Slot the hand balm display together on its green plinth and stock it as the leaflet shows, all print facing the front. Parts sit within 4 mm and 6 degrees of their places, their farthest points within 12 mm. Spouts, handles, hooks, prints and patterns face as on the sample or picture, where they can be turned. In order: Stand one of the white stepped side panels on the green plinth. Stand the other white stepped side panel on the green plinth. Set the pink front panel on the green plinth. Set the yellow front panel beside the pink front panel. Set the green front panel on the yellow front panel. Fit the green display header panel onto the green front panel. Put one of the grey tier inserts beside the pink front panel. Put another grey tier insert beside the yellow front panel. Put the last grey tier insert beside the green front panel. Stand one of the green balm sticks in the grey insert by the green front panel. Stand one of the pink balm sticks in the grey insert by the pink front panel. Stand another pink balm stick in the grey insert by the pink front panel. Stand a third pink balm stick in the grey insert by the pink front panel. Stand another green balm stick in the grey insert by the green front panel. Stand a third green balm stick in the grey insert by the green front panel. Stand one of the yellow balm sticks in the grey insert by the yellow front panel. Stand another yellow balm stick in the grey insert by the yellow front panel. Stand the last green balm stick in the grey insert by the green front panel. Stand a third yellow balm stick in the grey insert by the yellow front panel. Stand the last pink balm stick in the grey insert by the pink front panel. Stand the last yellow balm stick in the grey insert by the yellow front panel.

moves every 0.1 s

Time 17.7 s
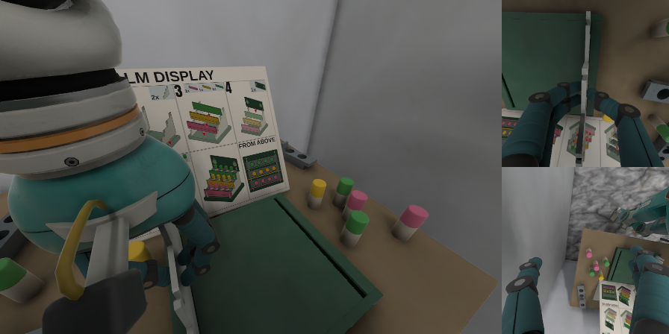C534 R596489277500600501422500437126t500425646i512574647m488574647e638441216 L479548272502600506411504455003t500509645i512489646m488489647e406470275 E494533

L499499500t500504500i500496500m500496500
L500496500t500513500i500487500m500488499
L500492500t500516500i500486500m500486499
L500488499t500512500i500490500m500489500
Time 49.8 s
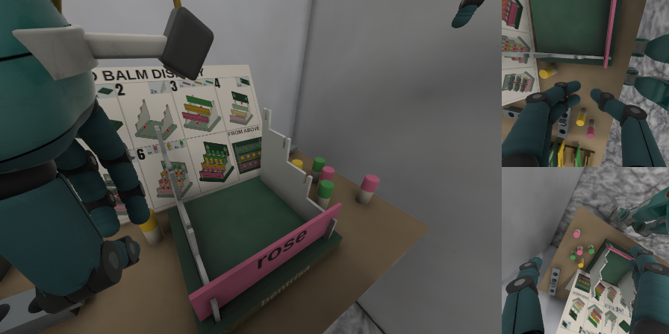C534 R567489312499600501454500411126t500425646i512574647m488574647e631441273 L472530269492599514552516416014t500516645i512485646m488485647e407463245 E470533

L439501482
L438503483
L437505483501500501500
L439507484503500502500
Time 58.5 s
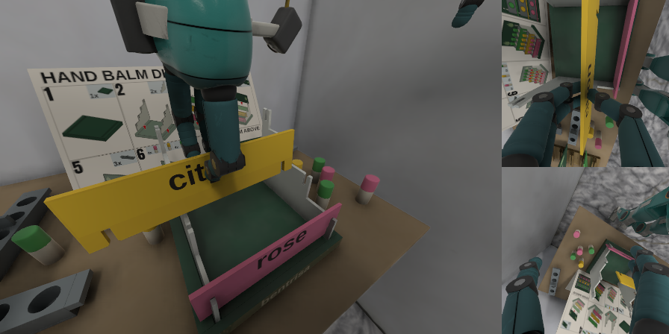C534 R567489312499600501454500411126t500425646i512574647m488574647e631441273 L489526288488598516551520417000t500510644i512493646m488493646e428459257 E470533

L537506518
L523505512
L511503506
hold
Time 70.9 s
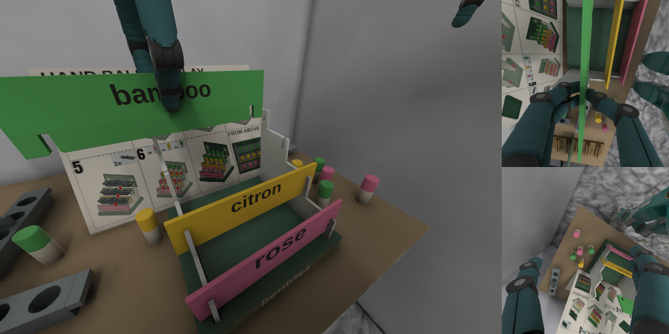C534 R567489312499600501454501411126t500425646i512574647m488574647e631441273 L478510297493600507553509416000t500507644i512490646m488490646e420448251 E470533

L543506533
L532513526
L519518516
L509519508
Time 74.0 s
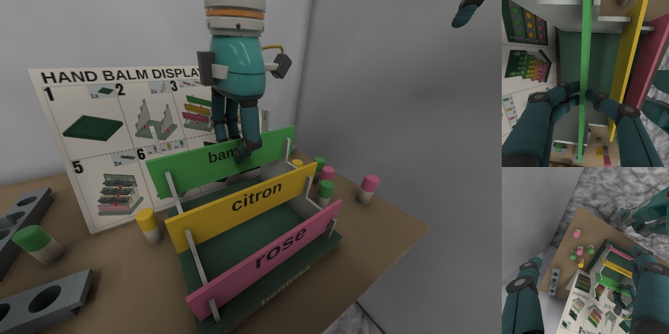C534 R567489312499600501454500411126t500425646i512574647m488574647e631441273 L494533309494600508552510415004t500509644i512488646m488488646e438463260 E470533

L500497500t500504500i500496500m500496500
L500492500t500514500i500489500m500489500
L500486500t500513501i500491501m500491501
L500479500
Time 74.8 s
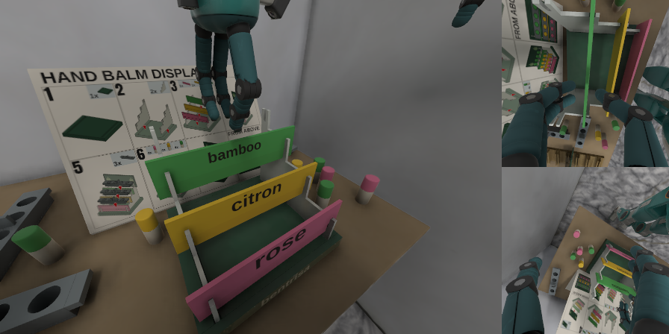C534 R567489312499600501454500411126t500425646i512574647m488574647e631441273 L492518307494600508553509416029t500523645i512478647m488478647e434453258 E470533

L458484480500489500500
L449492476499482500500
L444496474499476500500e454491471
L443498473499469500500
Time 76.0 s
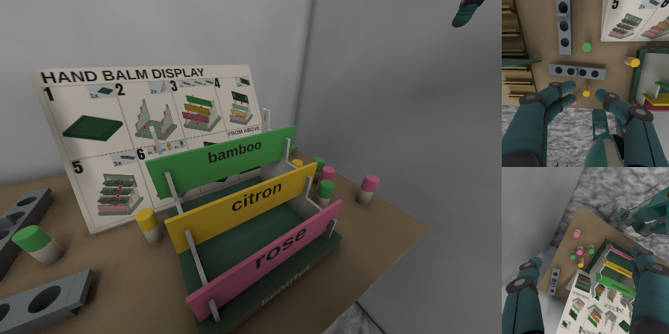C534 R567489312499600501454500411126t500425646i512574647m488574647e631441273 L425511275493600497589508544029t500524645i512478647m488478647e387446213 E470533

L449506477500456500500
L448506476500455500500
L446506475500455500500
L445508475500458500500e494500465
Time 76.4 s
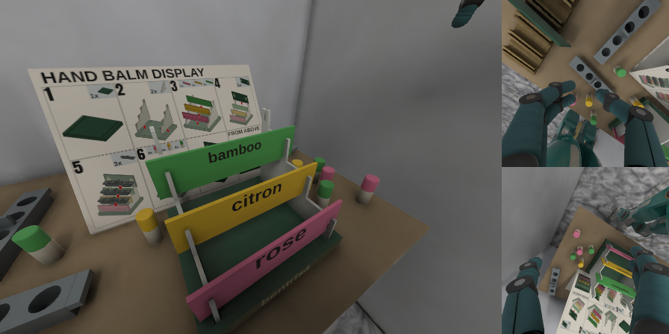C534 R567489312499600501454500411126t500425646i512574647m488574647e631441273 L399514263498600493533507594029t500524645i512478647m488478647e381447195 E470533

L444509474500460500500e496501468
L444510474499463500500e497504472
L445511474500468500500e499502476
L445513474500474500500e499504481
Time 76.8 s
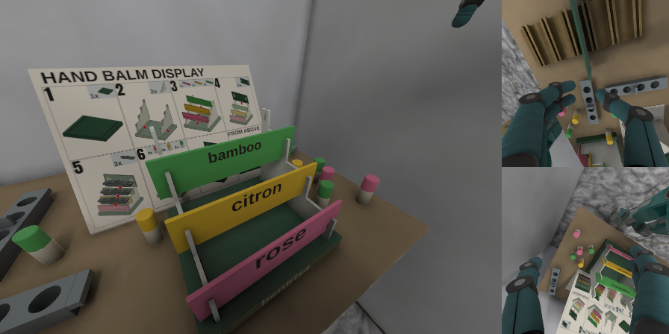C534 R567489312499600501454500411126t500425646i512574647m488574647e631441273 L374519252503600493477508597029t500524645i512478647m488478647e380448182 E470533

L447514475500479501500
L456521480500486501500
L467524485500493501500
L481525492500497500500
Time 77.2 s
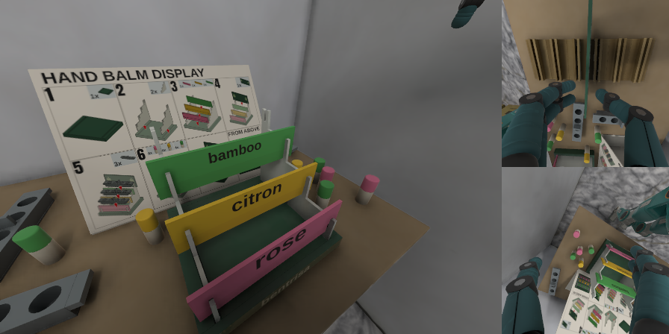C534 R567489312499600501454500411126t500425646i512574647m488574647e631441273 L355527243504600494455507589029t500524645i512478647m488478647e379452178 E470533

L492521497
L498513499
L500504500
hold
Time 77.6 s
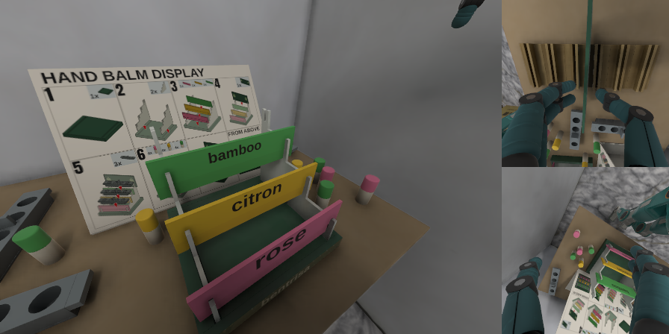C534 R567489312499600501454500411126t500425646i512574647m488574647e631441273 L353533242504600494455507589029t500524645i512478647m488478647e379454179 E470533

hold
L501506499499500501500t500495500i500505500m500505500
L501512498
L500518499499500501500t500495500i500505500m500505500
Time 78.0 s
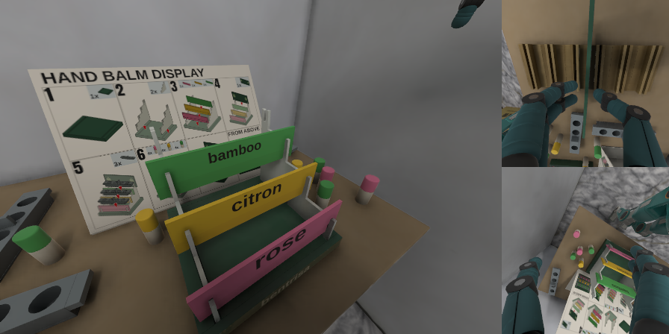C534 R567489312499600501454500411126t500425646i512574647m488574647e631441273 L353536241504600493454508589023t500520645i512481647m488481647e379455180 E470533

L500521500t500495500i500505500m500505500
L500523500t500496500i500505500m500505500
L499521500t500495500i500505500m500505500
L500513500t500495500i500505500m500505500
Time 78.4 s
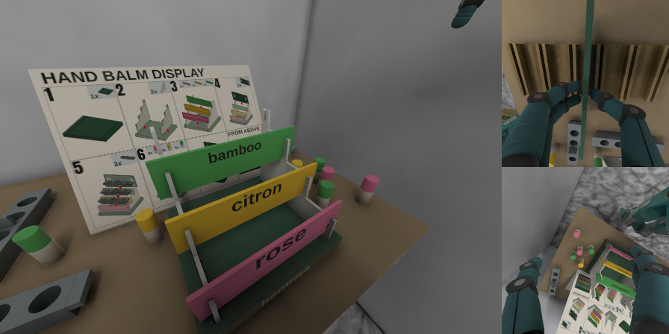C534 R567489312499600501454500411126t500425646i512574647m488574647e631441273 L353545241503600493454508589012t500515645i512486647m488486647e378459182 E470533

Lt500495500i500505500m500505500
Lt500495500i500505500m500506500
Lt500495500i500506500m500506500
L500499500t500499499i500501499m500501499
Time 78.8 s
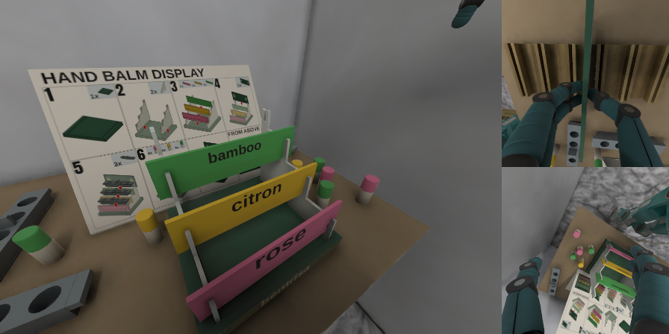C534 R567489312499600501454500411126t500425646i512574647m488574647e631441273 L353546241503600493454508589003t500511646i512491648m488491648e378459182 E470533

L500496500t500491495i500507496m500507496
L499491500t500481490i500514493m500514493
L499484500t500476486i500519490m500519490
L501478501
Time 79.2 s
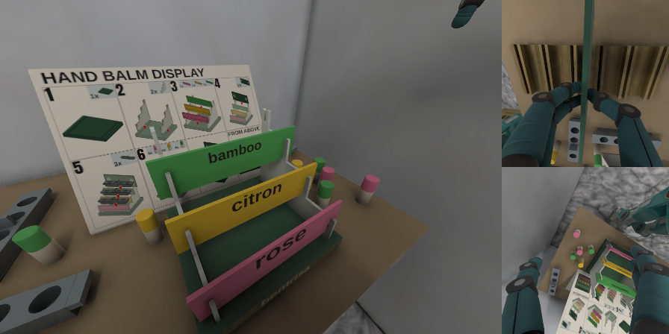C534 R567489312499600501454500411126t500425646i512574647m488574647e631441273 L353542241503600493454508589000t500509645i512492646m488492646e378458181 E470533

L503467502t500478487
L506457503e503481495
L514452508
L524455514
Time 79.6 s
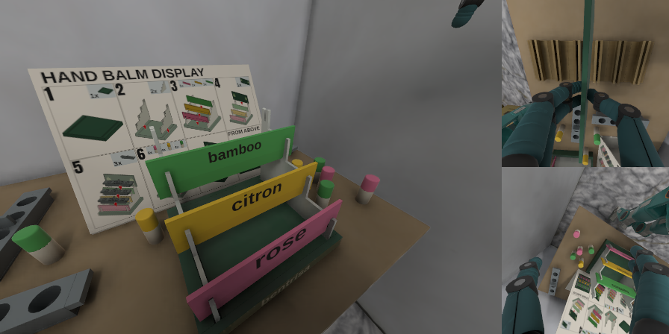C534 R567489312499600501454500411126t500425646i512574647m488574647e631441273 L357522244503600493454507589000t500509644i512492646m488492646e379451179 E470533

L535462522
L545470528499499499500
L550476531
L553478532e504490526
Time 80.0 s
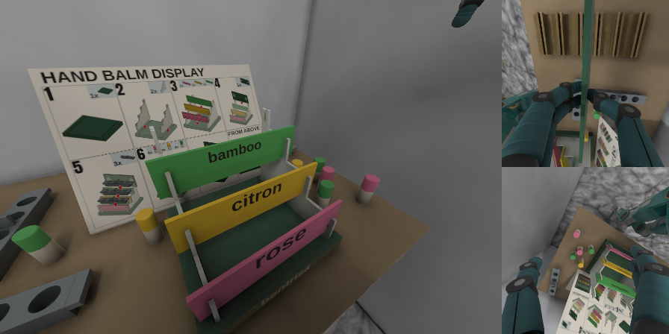C534 R567489312499600501454500411126t500425646i512574647m488574647e631441273 L377509256503600492454508588000t500509644i512492646m488492646e380446184 E470533

L554480532500499499500e506488531
L552481532
L553483532499499499500
L553483532
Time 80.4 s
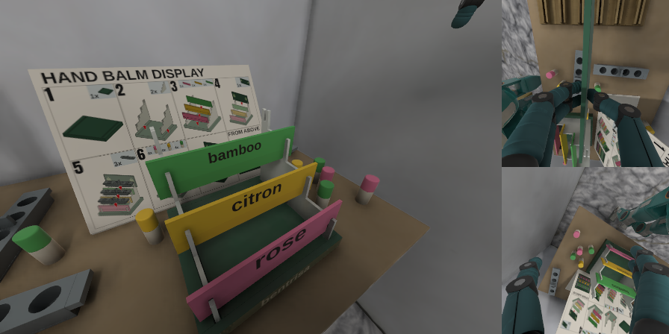C534 R567489312499600501454500411126t500425646i512574647m488574647e631441273 L401501270503600491452509587000t500509644i512492646m488492646e384442199 E470533

L554484533500498499500
L554484533
L554485533500499500500e524489543
L554486533500499500500e528489543
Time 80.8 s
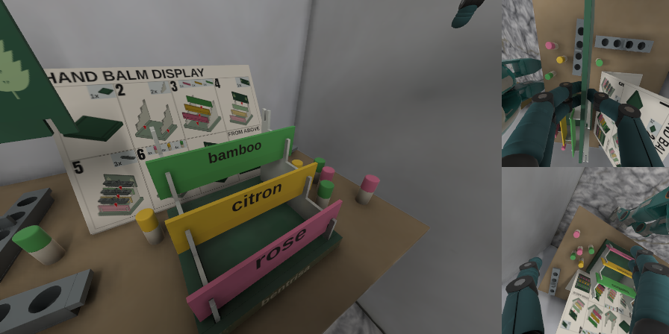C534 R567489312499600501454500411126t500425646i512574647m488574647e631441273 L425494284503600491451509586000t500509644i512492646m488492646e392438218 E470533

L554488533500499499500e531492542
L555488533500499499500
L554489533
L554490533500499499500
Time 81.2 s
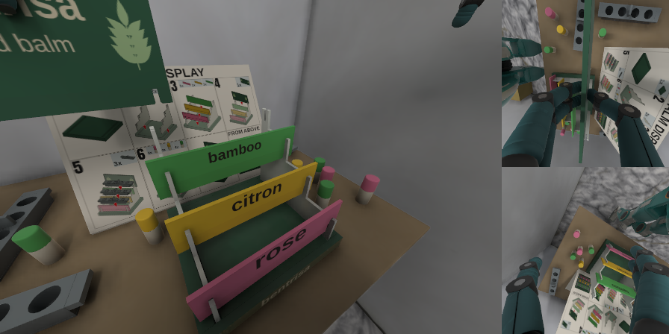C534 R567489312499600501454501411126t500425646i512574647m488574647e631441273 L446490297504600491449510586000t500509644i512492646m488492646e408435237 E470533

L554491533500499499500
L554492533500499500500
L554493533
L552497532
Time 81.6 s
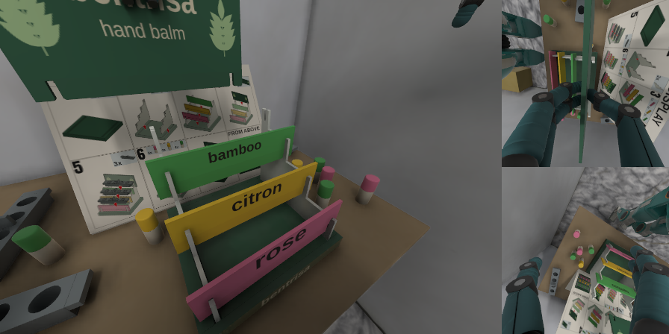C534 R567489312499600501454501411126t500425646i512574647m488574647e631441273 L473486314504599490448511585000t500509644i512492646m488492646e432436252 E470533

L544504527
L534511520501499500500
L520517513
L509519507
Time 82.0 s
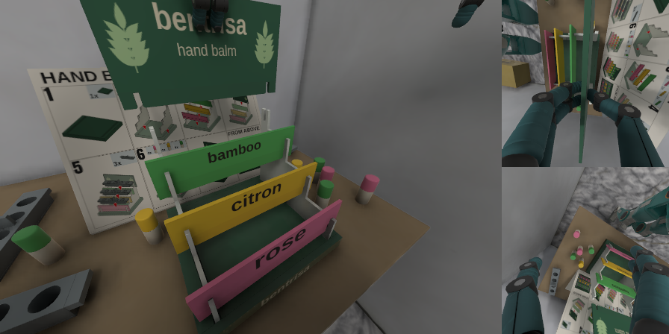C534 R567489312499600501454500411126t500425646i512574647m488574647e630441273 L486492321504599490448510585000t500509644i512492646m488492646e452441259 E470533

L502512503
hold
L500500500
hold
L500501500
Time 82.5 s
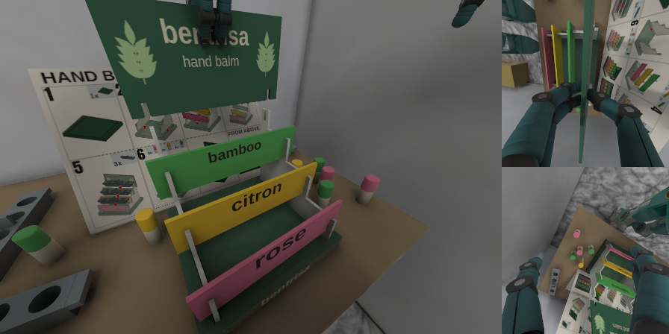C534 R567489312499600501454500411126t500425646i512574647m488574647e631441273 L486494322504599491448510585000t500509644i512492646m488492646e453443260 E470533

L500506500
L500512500
L500518500
L500519500
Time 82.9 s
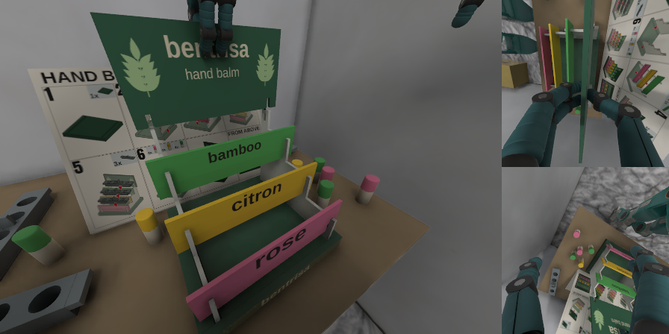C534 R567489312499600501454500411126t500425646i512574647m488574647e631441273 L486499322504599491448510585000t500509644i512492646m488492646e451445260 E470533

L500512500
hold
hold
hold
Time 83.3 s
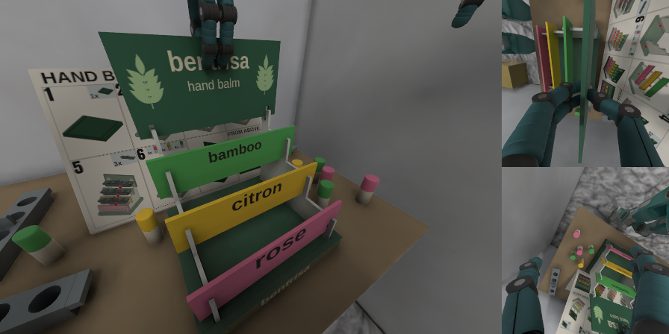C534 R567489312499600501454500411126t500425646i512574647m488574647e631441273 L486501322504599491448510585000t500508644i512492646m488492646e451446260 E470533

L499508501499500500500
L499514502
L500516501499500500500
L499514500
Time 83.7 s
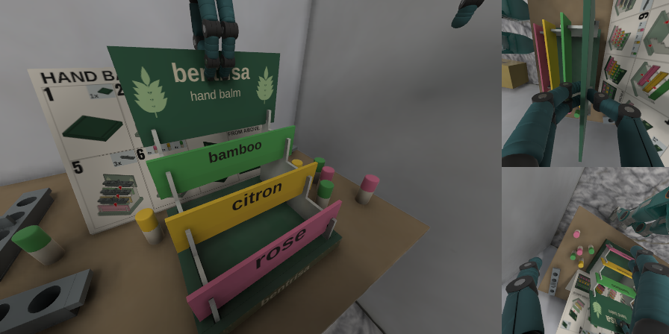C534 R567489312499600501454500411126t500425646i512574647m488574647e630441273 L487506322505599490448511585000t500508644i512492646m488492646e451449261 E470533

L498515500
L499513500
L500508500
hold
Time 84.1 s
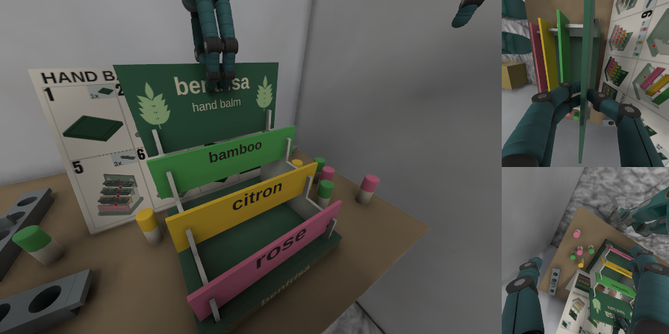C534 R567489312499600501454500411126t500425646i512574647m488574647e631441273 L486509323505599490448511585000t500508644i512492646m488492646e451451261 E470533

hold
hold
R494496498500499500500t500505500i500495500m500495500 L499504500
R488495495500496500500
R480506492500488500500t500504500i500496500m500496500
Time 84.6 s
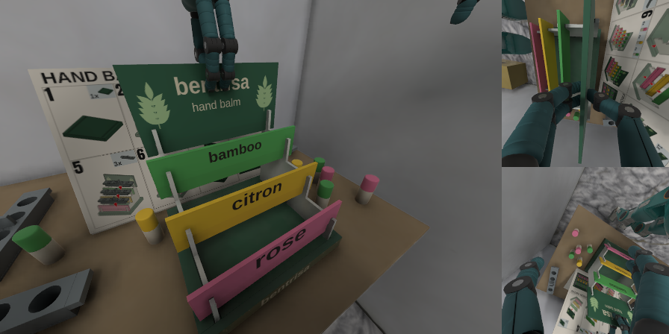C534 R565488310499600501457500410123t500429646i512569647m488569647e630441275 L486509322505599490448511585000t500508644i512492646m488492646e451451261 E470533

R472519490500478501500t500504500i500496500m500496500 Lt500479489i500519491m500520490
R470526490500466501500i500496500m500496500
R472526491500458502500t500503500i500496500m500496500
R475524491500455502500t500503500i500496500m500496500
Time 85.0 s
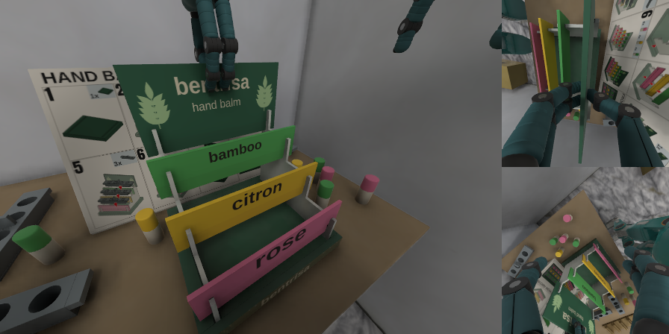C534 R553498306498600500504500400114t500433646i512564647m488564647e625441284 L486509322505599490448511585000t500508644i512492646m488492646e451451261 E470533

R478522492500455502500i500496500m500496500
R479522493500453502500t500503499i500497499m500497499
R480520494499454501500t500503499i500497499m500497499
R480520493499454501500t500503500i500496500m500496500e481504521
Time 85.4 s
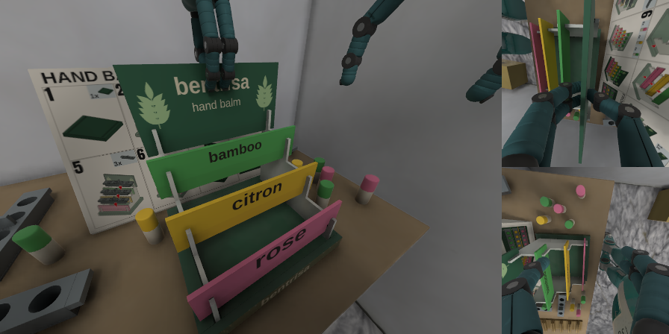C534 R544507303497600497567500426105t500437645i512560647m488560647e618444293 L486509323505599490448511585000t500508644i512492646m488492646e450451261 E470533

R479521493499454501500t500504500i500495500m500495500
R479521493499453501500t500504500i500495500m500495500
R480523493498454501500t500504500i500495500m500495500
R481526492498454500500t500503500i500495500m500495500
